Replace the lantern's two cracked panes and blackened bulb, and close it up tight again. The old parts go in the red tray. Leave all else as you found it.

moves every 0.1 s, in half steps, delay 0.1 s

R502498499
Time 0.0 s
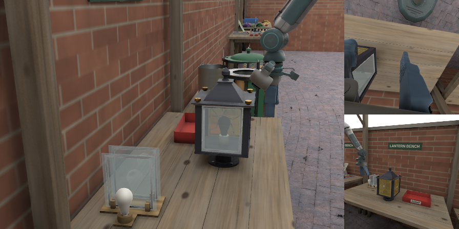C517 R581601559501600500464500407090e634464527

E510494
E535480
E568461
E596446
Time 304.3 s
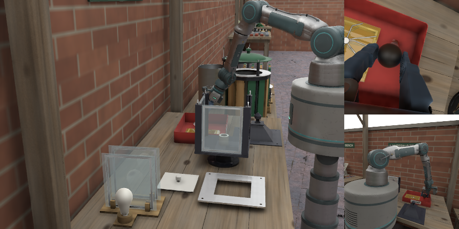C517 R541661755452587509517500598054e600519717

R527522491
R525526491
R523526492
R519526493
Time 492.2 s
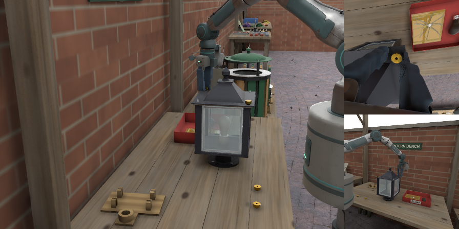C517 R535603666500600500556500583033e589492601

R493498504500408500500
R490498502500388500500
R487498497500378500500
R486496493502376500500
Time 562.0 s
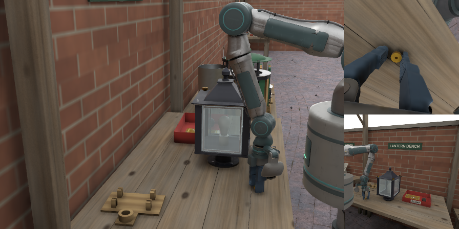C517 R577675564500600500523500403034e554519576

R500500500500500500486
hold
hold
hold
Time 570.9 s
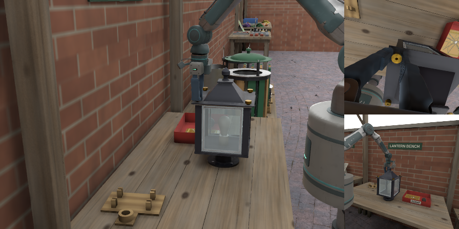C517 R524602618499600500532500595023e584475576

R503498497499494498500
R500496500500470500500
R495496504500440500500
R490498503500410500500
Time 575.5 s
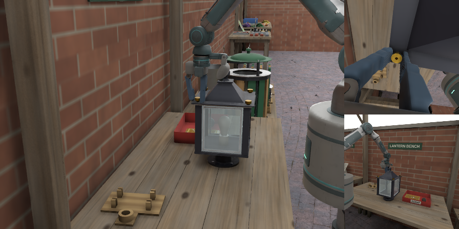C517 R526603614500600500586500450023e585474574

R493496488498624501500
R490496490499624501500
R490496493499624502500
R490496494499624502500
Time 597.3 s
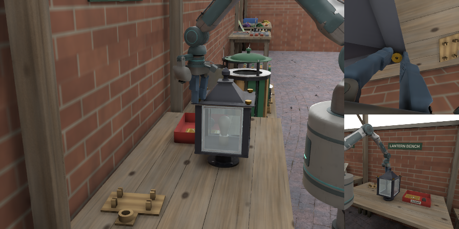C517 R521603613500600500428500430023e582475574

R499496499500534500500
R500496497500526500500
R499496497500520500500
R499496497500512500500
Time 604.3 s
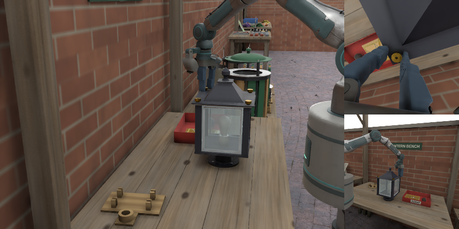C517 R531603661500600500424500435033e587491599

hold
R501476496
R501452496500500500540
R502420494500500500540
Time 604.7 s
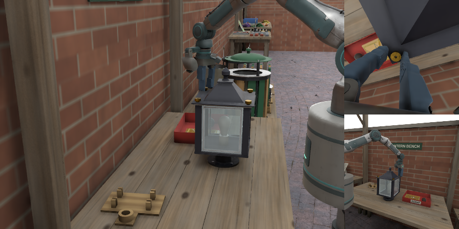C517 R531599661500600500424500435033e588489598

R509400487500500500540
R520390470500500500540
R536392449500500500526
R550406429
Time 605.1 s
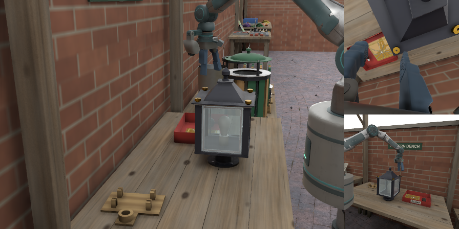C517 R535579656499600500424500435073e594477590

R560420417
R569436409
R575446409
R581454408
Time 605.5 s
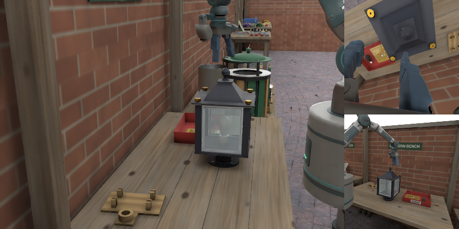C517 R548565639499600501424500435081e607460575

R582458410
R581460417
R574462429
R554464452
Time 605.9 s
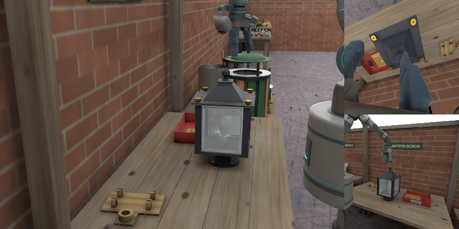C517 R564557623499600501424500435081e621450559

R532468472
R513480488
hold
hold
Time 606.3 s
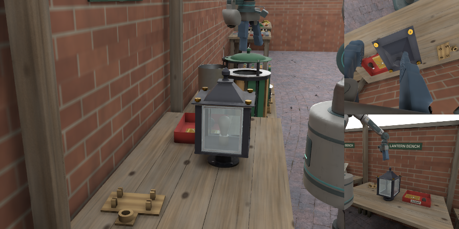C517 R568553620499600500424500435081e625449555

hold
hold
hold
hold
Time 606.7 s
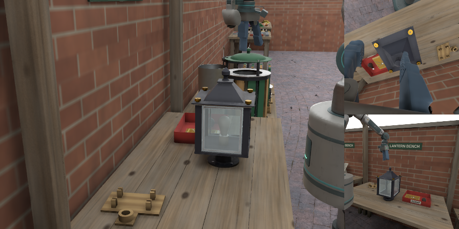C517 R568553620500600500424500435081e625449555

hold
hold
hold
hold
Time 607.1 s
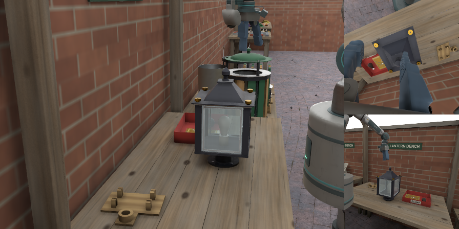C517 R568553620500600500424500435081e625449555

done
